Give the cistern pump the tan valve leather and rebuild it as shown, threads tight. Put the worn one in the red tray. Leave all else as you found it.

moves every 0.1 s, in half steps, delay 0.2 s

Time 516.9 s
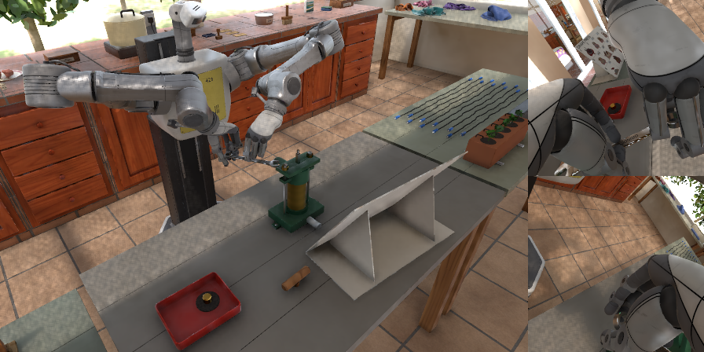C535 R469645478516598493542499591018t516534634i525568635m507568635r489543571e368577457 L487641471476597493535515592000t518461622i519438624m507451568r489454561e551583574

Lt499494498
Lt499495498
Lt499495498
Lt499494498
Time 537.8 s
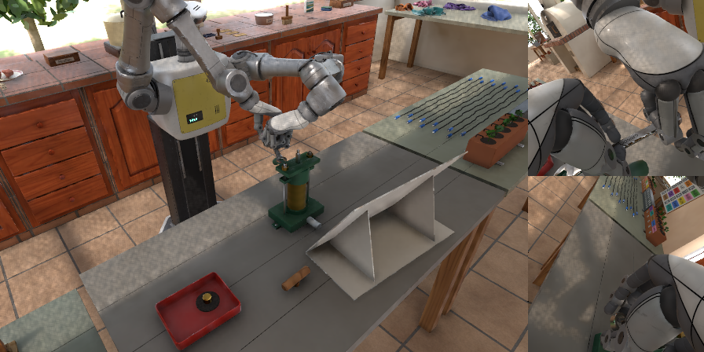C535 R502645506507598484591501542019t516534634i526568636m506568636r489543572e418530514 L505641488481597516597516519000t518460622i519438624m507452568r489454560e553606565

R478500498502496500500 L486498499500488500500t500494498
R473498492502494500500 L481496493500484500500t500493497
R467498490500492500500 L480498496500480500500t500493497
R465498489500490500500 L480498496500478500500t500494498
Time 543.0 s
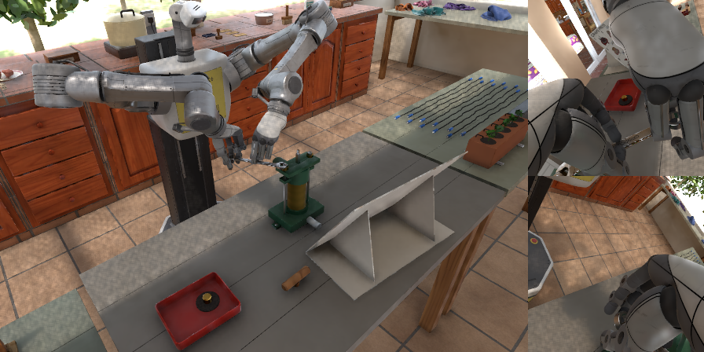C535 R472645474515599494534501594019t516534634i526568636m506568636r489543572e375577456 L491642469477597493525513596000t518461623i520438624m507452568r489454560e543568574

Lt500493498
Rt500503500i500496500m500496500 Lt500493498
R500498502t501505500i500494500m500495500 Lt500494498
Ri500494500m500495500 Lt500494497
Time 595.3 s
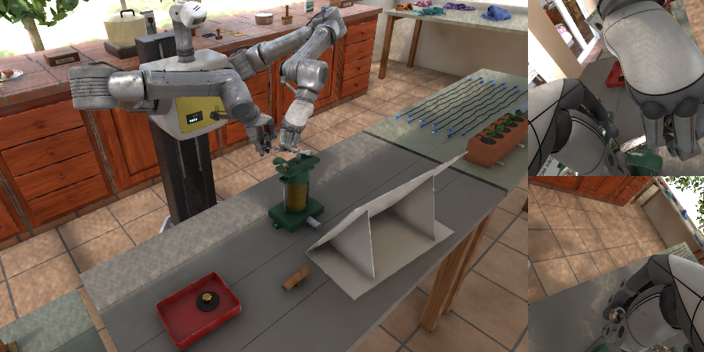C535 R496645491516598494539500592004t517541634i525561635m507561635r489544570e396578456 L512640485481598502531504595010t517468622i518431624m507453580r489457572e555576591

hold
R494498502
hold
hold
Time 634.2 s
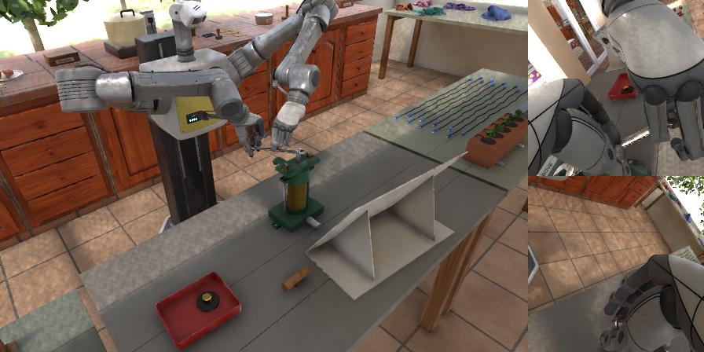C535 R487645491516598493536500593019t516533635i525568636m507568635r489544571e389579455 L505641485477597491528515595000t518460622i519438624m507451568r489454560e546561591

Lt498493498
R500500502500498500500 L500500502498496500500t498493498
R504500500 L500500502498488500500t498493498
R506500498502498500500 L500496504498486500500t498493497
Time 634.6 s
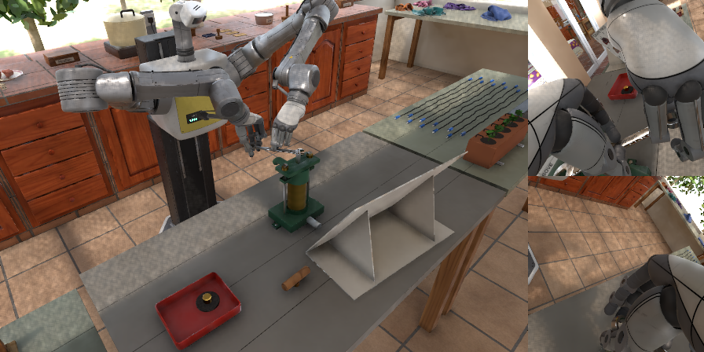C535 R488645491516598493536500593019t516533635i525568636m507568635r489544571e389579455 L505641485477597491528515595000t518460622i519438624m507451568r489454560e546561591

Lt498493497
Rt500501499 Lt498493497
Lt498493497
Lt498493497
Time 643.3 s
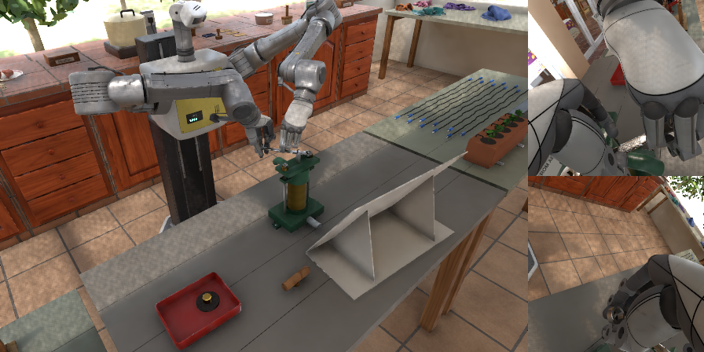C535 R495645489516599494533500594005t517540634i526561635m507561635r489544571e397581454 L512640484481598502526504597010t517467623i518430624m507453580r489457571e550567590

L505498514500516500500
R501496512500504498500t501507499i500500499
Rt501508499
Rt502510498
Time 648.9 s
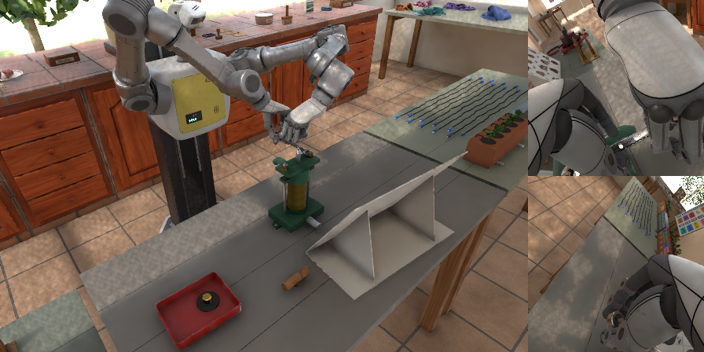C535 R509645510510599486582500557009t516536635i526561635m507561635r489544571e416542490 L519640495486598513580503560010t517467623i518430624m507453580r489457571e560589587

R485494491t505527490
R486494495t504522491 L498498504
R490494503t503515493 L499502508
R492496507t502510495 L496506506
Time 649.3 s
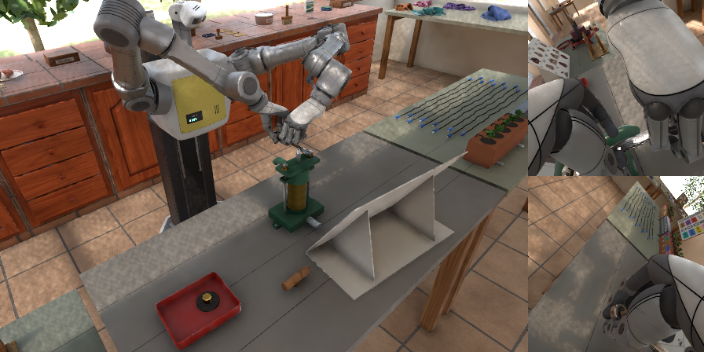C535 R506645507511599487580499560000t518549632i526561635m507561635r489544571e411547481 L518641494485598512574504567010t517467623i518430624m507453580r489457571e560588589

Rt501507497i499497500 L496510504
R496496504t501504498i499496499 L496510502
Rt500501499
Rt500499500i499495499
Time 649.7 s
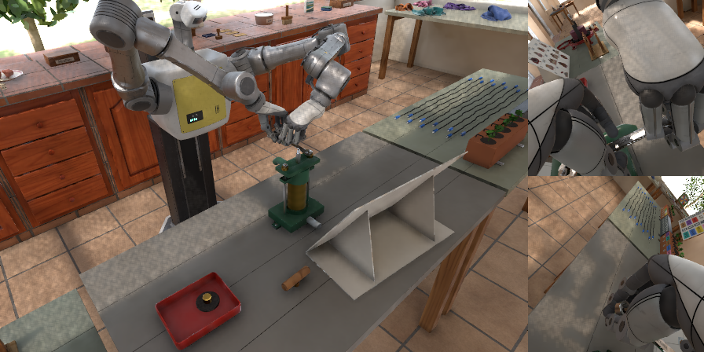C535 R505645507511599487580500561000t519553631i526564636m507561635r489544571e409547481 L518642494484598512575504567010t517467623i518430624m507453580r489457571e560588589

Rt500498500
Rt499497501i500496499
Rt499496501
Rt499495502
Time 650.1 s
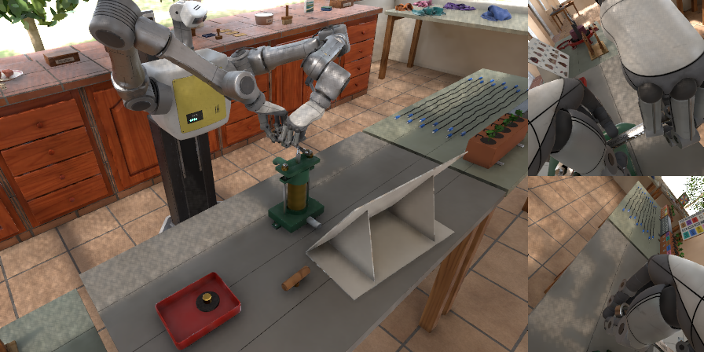C535 R505645507511598486580500561000t518549632i525561636m507561635r489544571e409547481 L518643494484598512575504566010t517467623i518430624m507453580r489457571e560589589

Rt499495501
Rt499495501i500501500
Rt499496501i500502500 L496498498e495494492
L494498496e495496490
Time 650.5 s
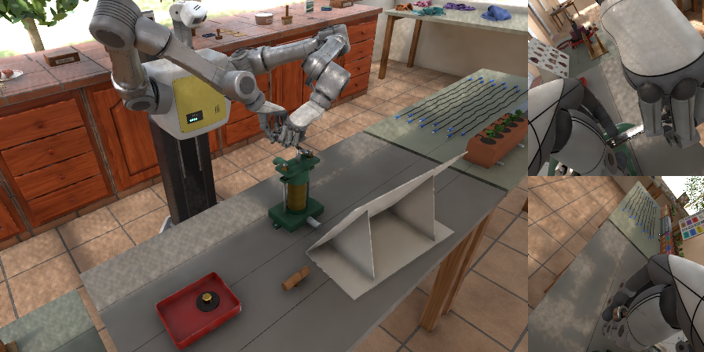C535 R505645507511598486580500561001t517543633i526559635m507561635r489544571e409547481 L518643494484598512575504566010t517467623i518430624m507453580r489457571e560589589

hold
L496498500
hold
hold
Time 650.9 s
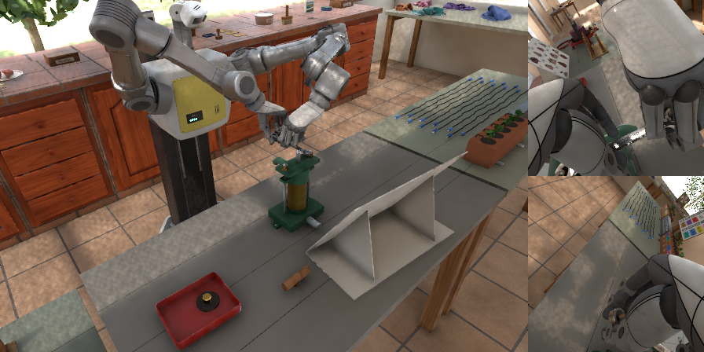C535 R505645507511598486580500561006t517539634i526561635m507561635r489544571e409547481 L517643494484598512575504567010t517467623i518430624m507453580r489457571e560588588

Lt501496500i501505500
Lt501494500i501506500
Li501506500
Lt501494500i500506500
Lt501494500i500501499
Ri500500501 Lt500497499i500504498
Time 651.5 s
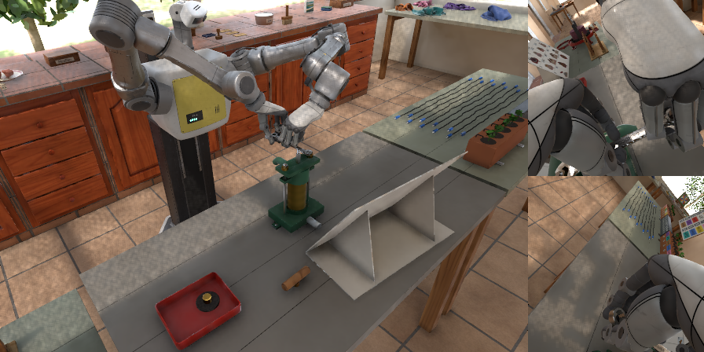C535 R505645507511598486580500560006t517539634i526561635m507561635r489544571e409547481 L517643494484598512575504566002t517462623i519435625m507453580r489457571e560588588

Lt500495497i501507496m500500497r500499497
Rt500501500 Lt500494497i501509496r500500497
Ri500499499 Lt500496498i501505498m500500496r500500497
Rt500502500 Lt500495498i501505498m500500497r500500497
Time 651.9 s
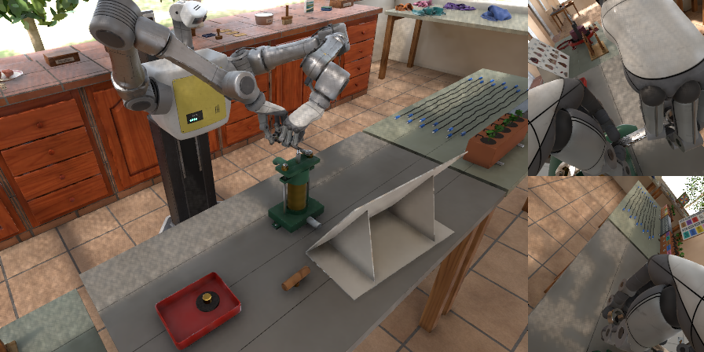C535 R505645507511598486580500560007t517539635i526562636m507561635r489544571e409547481 L517643494484598511575504566000t518460622i519438623m507453578r489456570e560588588

Ri499498499 Lt500495498m500500497r500500497
Lt500495499m500500497r500499497
Rt500502499
Rt500499499i500501499m500503500 L498498502496500504500
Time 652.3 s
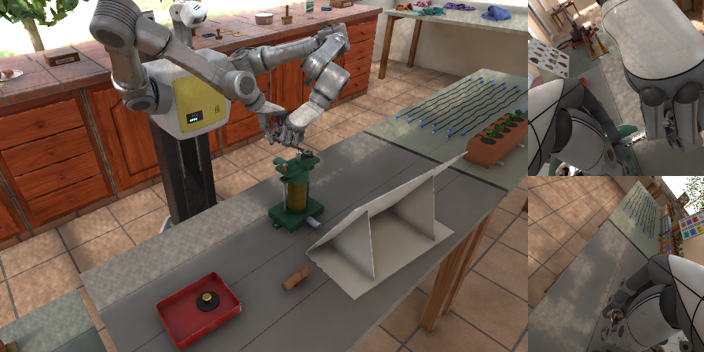C535 R505645507511598486580500560007t517539635i526562636m507561635r489544571e409547481 L517643494484598512575504567000t518460622i519438623m507453574r489456566e560588588

Rt499495499i500506499m500507500 L500498504487500513500
Rt499494499i500507499m500506500 L500496504485500517500
Ri500505500 L500494504491500511500
R494500502500498500500t500498500i500501501 L494494502
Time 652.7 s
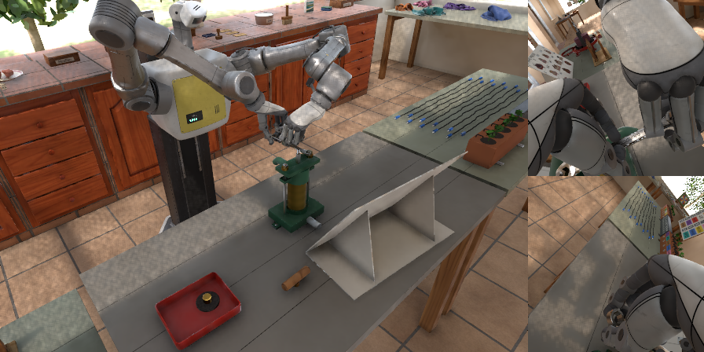C535 R505645507511598486580500561013t516536634i525565635m507566635r489544571e409547481 L517643494479598506574512566000t518460622i519437624m507453573r489455564e561590590

R490500501500496500500 L490494501498496500500
R490500503500498500500t500500501 L488494503500498500500
R495498510500504500500 L493496509500504500500
R493498513 L493496511
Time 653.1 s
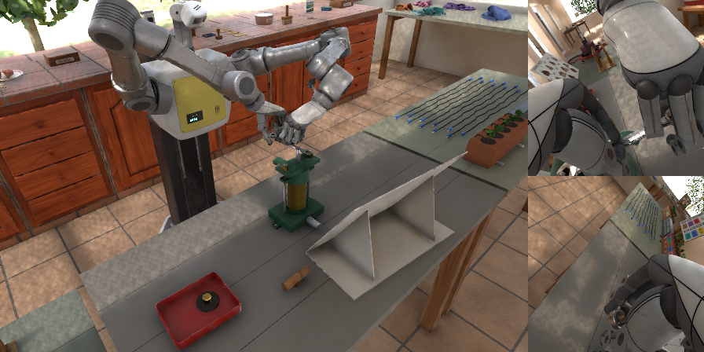C535 R504645507511599487579500562019t516533634i525568636m507568635r489544571e408548479 L517642494476597503573516567000t518460622i519437624m507453573r489455564e563592592

R489500509498500500500 L491498509500500500500
R484500503 L486498505500496500500
R484500503 L486498505500498500500t500496498m500499499r500499499
R488500505 L490496505
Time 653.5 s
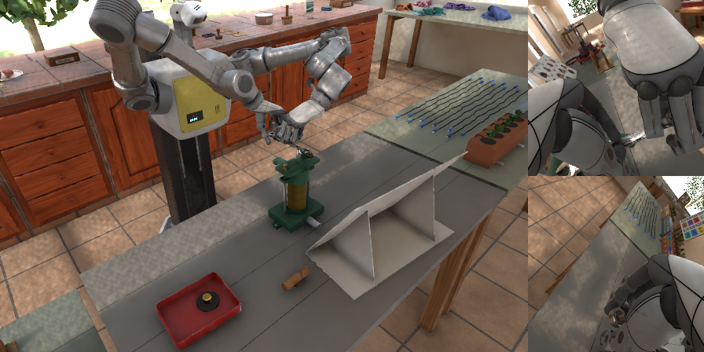C535 R503645509510598486579501561018t516533635i525568636m507568635r489544571e408545483 L515642496476597504574516566000t518460622i519437624m507453573r489455564e563592593

R494500506
Lt500495498
Lt500494498i501506497m500500499r500500499
Lt500494498i501507497m500500498r500500498
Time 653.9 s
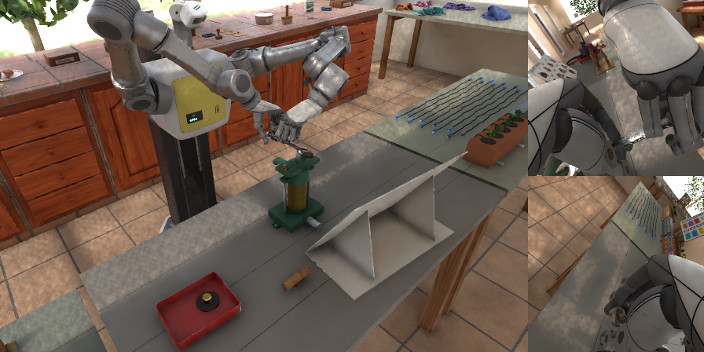C535 R501645509510598486579500561018t516533635i525568636m507568635r489544571e407543484 L514641496476597504573516566000t518460622i519437624m507452572r489454564e563591594

Lt500494498m500500497r500499498
R496498504t500499500i500501500m500502500 L496498502t499494498m500499497r500499498
R495500512t499496500i500505500m500505500 L490496507t499494498
R489498519t499494500i500506500m500506500 L485496509500502500500t499494498
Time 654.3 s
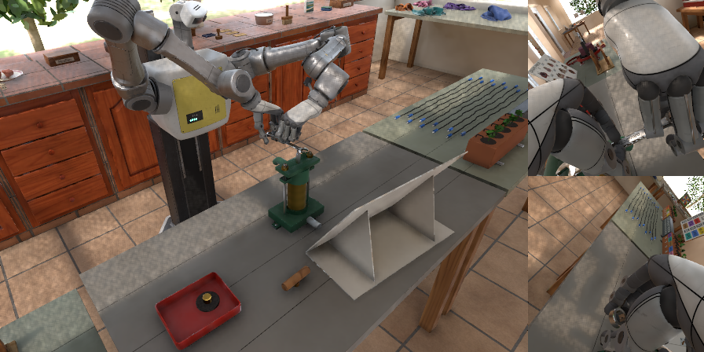C535 R501645509510598486579501561018t516533635i525568636m507568635r489544571e407543484 L514642496476597504573516566000t518460622i519438624m507452569r489454562e563591594

R487484519 L483496511t499494498e498494498
R485466513 L485498511t499494498
R487448507 L487498507t499494498
R488436505 L488498503t499493497
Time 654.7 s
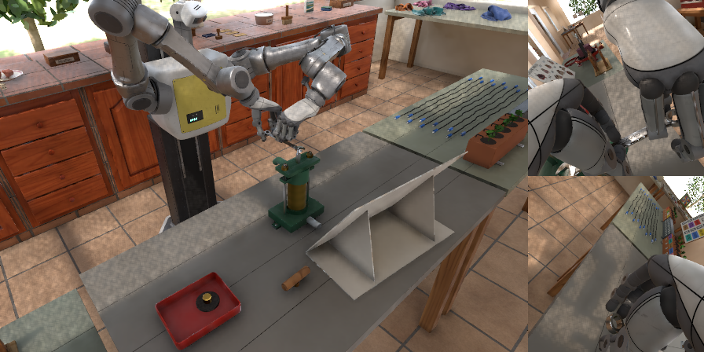C535 R500642513510598485579501561030t515528635i525573636m507574635r489544571e407540488 L512641498476597504574516565000t518460622i519438624m507451568r489454561e563590594

R492454505 Lt499493497
Lt499494497
R498498504 Lt499494498
Lt499494498
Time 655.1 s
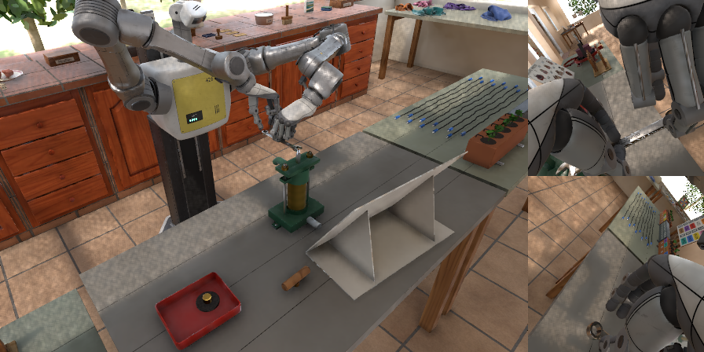C535 R498633513511598486579500561031t515527635i525574636m507574635r489544571e398545480 L510641498476597504574516565000t518460622i519438624m507451568r489454561e563590595

R494498500 Lt499494498
R474492496e477504492 Lt499493498
R451484490e449506486 L498496504500498498500t499493498
R428474477e420518474 L510490519500492498500t499494498
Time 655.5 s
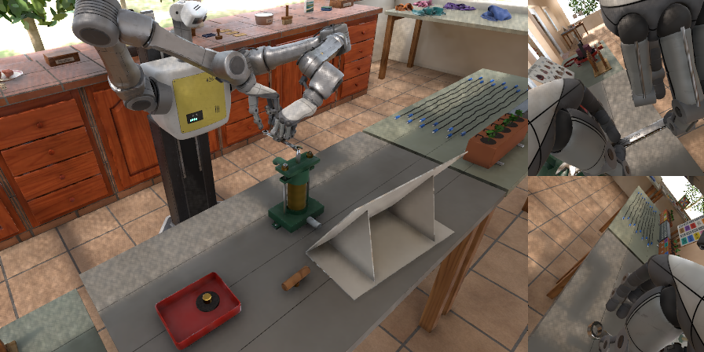C535 R498633513510598486579501561031t515527635i525574636m507574635r489544571e398545480 L510641499476597504574516565000t518460622i519438624m507451568r489454561e563590595

R419468464e403532465 L523480534500486500500t499494497
R431464443e409546461 L534472546500476500500t499494497
R454462429502502502500e429546465 L536466547500470500500t499494498
R481468429504512504500 L533464542500466500500t499494498
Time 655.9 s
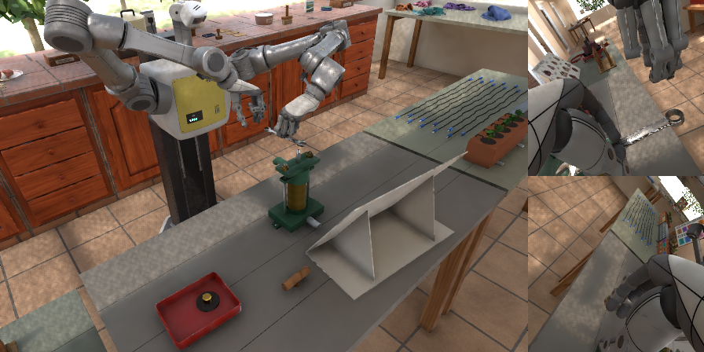C535 R484627507511598486579500561031t515527635i525574636m507574635r489544571e382547476 L514639503476597502569516571000t518460622i519438624m507451568r489454561e563588601

R500476442508524505500 L527464534500466500500t499494498
R511484457511532507500 L522464528500466500500t499494497
R516488469511534507500 L520464527500466500500t499494497
R518492475510534505500 L518464527500466500500t499494497e480464552
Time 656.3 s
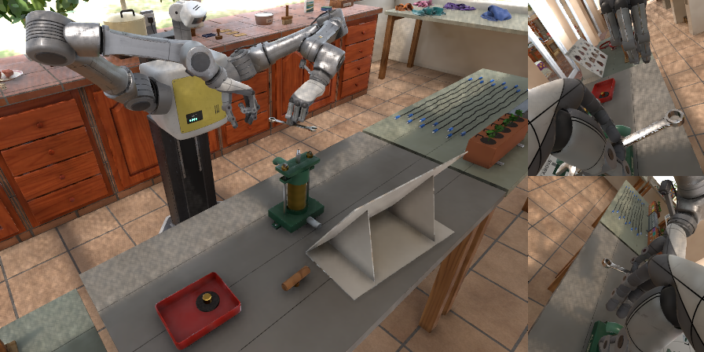C535 R480621494508599489586499552031t515527635i525574636m507574635r489544571e371554472 L520632511476597496550516585000t518460622i519438624m507451568r489454561e563581617

R518494479510534505500 L518464525500466500500t499494498
R516492479510534505500e521478516 L516464523500466498500t499494498
R515494481508530503500 L516468521500470498500t499494498
R509496489504518502500 L509480515500480500500t499494498
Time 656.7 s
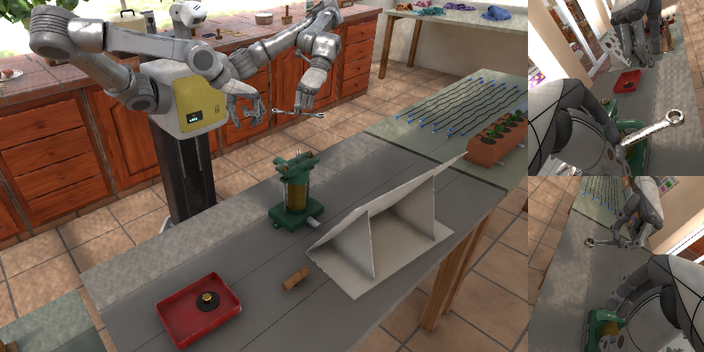C535 R484620489502600497596499529031t515527635i525574636m507574635r489544571e373551474 L525625515477597490527516595000t518460622i519438624m507451568r489454561e559574629

Lt499494498
Lt499494498
R498498500 Lt499494498
Lt499494498 B500499499
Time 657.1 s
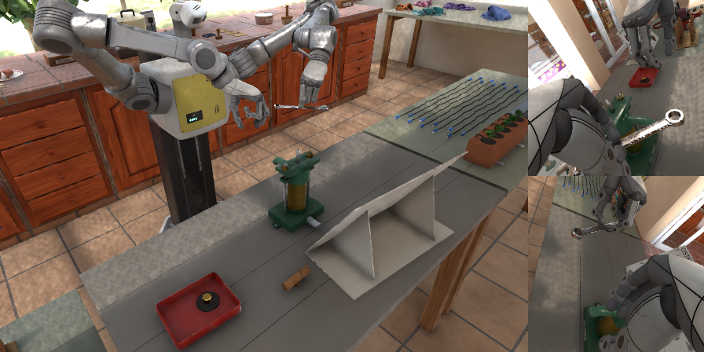C535 R486620487500600500598500518031t515527635i525574636m507574635r489544571e376548476 L527622517478597488516516597000t518460622i519438624m507451568r489454561e556572635

Lt498494497 B503494493
Lt498494497 B507485482
Lt498494498 B512473468
R491502489 Lt498493498 B516461456
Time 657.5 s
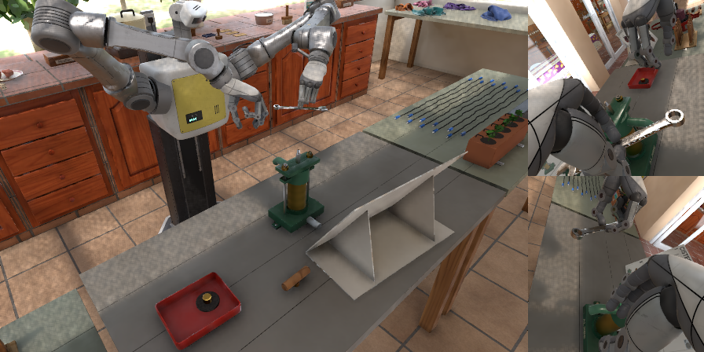C535 R484619485500600499598500517031t515527635i525574636m507574635r489544571e374548476 L525622515478597488517516597000t518460622i519438624m507451568r489454561e556572633

Lt498493498 B519452445
Lt498493498 B521445436
Lt498494497 B523440430
Lt498494497 B524436427
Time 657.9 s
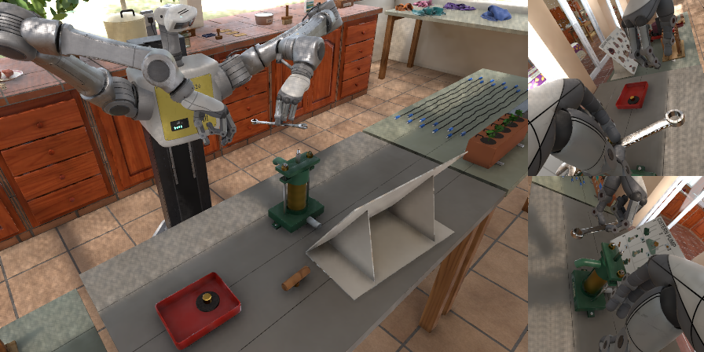C535 R459620460500600500600500504031t515527635i525574636m507574635r489544571e352549467 L504622484477597491530516594000t518460622i519438624m507451568r489454561e552571601

Lt498494497 B524436427
Lt498494498 B523438429
Lt498494498 B522443434
Lt498494498 B520450442
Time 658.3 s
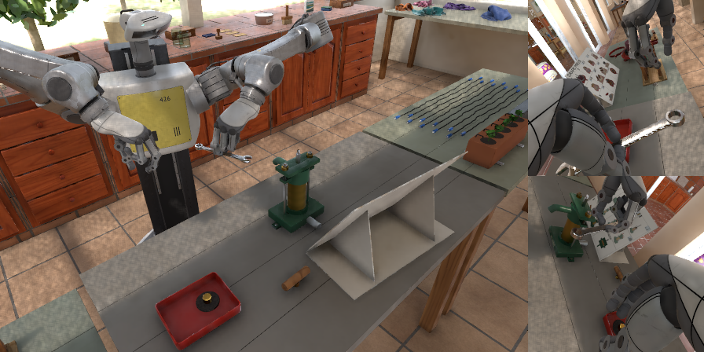C535 R416620430500600500599500483031t515527635i525574636m507574635r489544571e314548459 L465622444476597496549516586000t518460622i519438624m507451568r489454561e537572551

Lt498494498 B517459452
Lt498494498 B513469463
R506498506 Lt498494498 B508480477
Lt498494497
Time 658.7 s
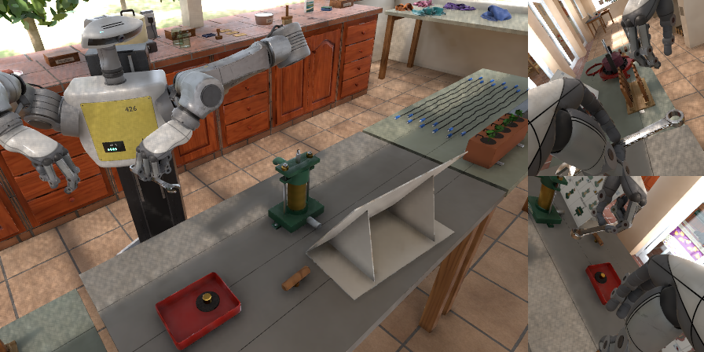C535 R378620414500600500595500468031t515527635i525574636m507574635r489544571e281548459 L429622420476597500562515577000t518460622i519438624m507451568r489454561e516572511

Lt498494497
Lt498494497
Lt498494498
Lt498494498
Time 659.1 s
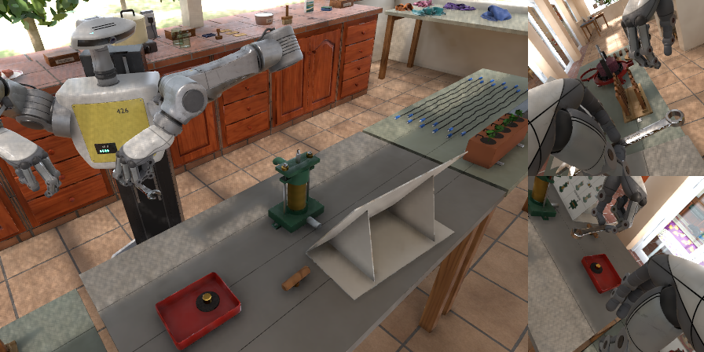C535 R373619412500600500594500465031t515527635i525574636m507574635r489544571e273548459 L424622417475597501564516575000t518460622i519438624m507451568r489454561e510572502

Lt498494498
Lt498494498
Lt498494498
Lt498494498
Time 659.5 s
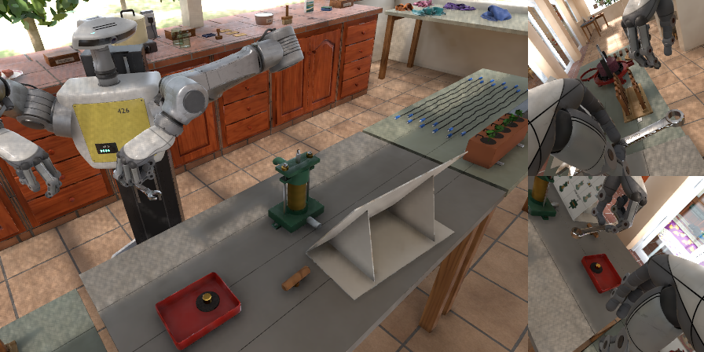C535 R373620412500600500594500465031t515527635i525574636m507574635r489544571e273548459 L424622417475597501564516575000t518460622i519438624m507451568r489454561e510572502

Lt498494498
Lt498494498
L509506487500492500500t498494498
L525520466502478500500t498494498
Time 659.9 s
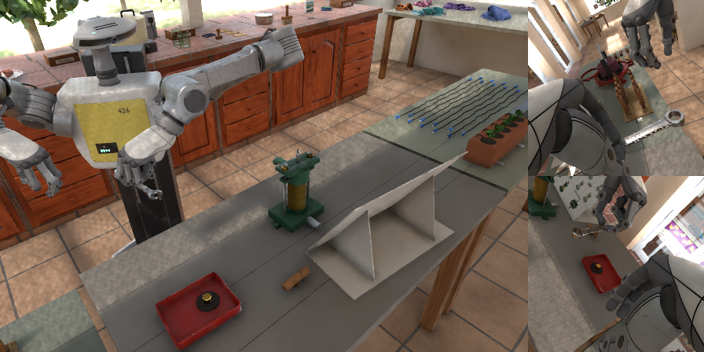C535 R373620412500600500594500465031t515527635i525574636m507574635r489544571e273548459 L424622417475597501564516575000t518460622i519438624m507451568r489454561e510572502

L540532449502468500500t498494498
L548538442502464500500t498494498i502507496
L550540440502462500500t498494498
L547540438502460500500t497494497e492504473
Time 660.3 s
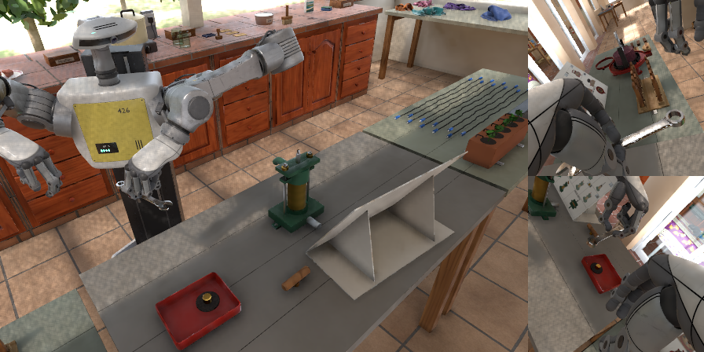C535 R373620412500600500594500465031t515527635i525574636m507574635r489544571e273548459 L430627409475597498551515585000t518460622i519438624m507451568r489454561e510572501

L547538438502460500500t498493498
L547538438502460500500t498493498
L549538436502460500500t498493498
L549538436502460498500t497494498i500506497
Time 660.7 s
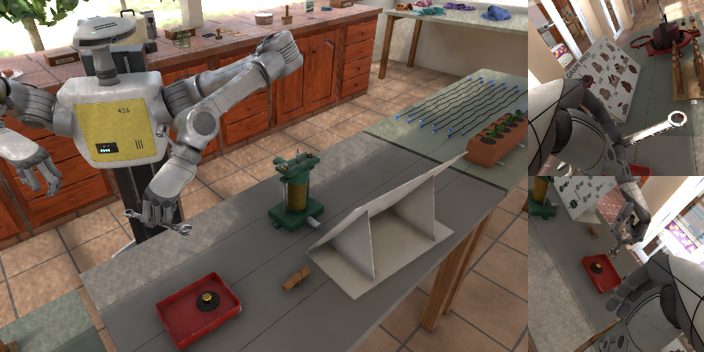C535 R373620412500600500594500465031t515527635i525574636m507574635r489544571e273548459 L440635395476597495526512596000t518460622i520438624m507451568r489454561e509573496

L549540438502460498500t498495498i500505498m500501501r500500501
L549540438502460500500t498495498m500501502r500501502
L549538438502460500500t498495498m500501503e482524451
L549540436502460498500t498495498e478522448
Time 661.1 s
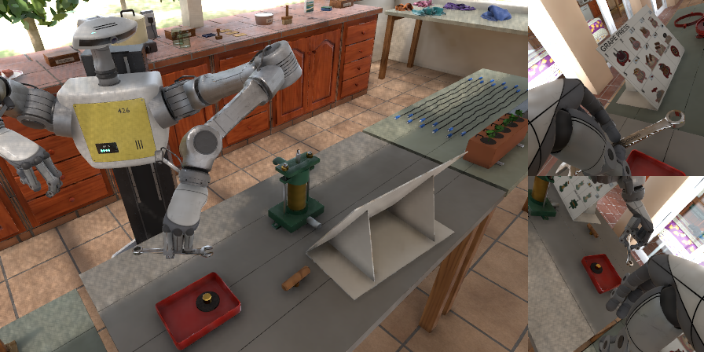C535 R373620412500600500594500465031t515527635i525574636m507574635r489544571e273548459 L450644382478597491499509600000t518460622i519438624m507452568r489454561e507578488

L549542434500460498500t498495498r500500501e476528444
L549546432500460500500t498495498e473534440
L553552430502460500500t498495498i501505497
L555556430502460498500t498494498i501506497
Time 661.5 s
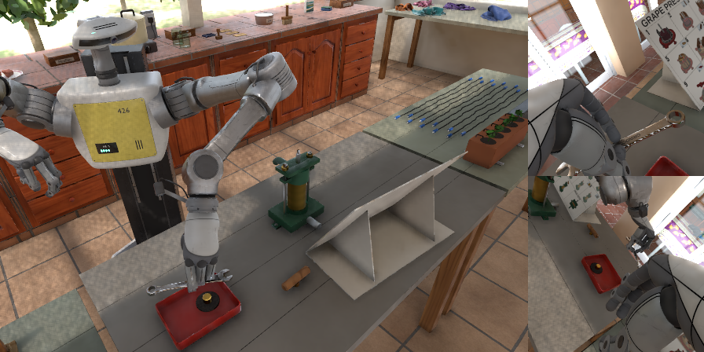C535 R373620412500600500594500465031t515527635i525574636m507574635r489544571e273548459 L461653368481597487471507596000t518460622i519438624m507452571r489454563e503583478

L555560430502462498500t498493497i501507496m500499499r500500499
L553564430502466498500t498493497m500499498r500499498
L553566430500468498500t498493497e446560428
L551568432500468498500t498493498m500500498r500499498e441566432
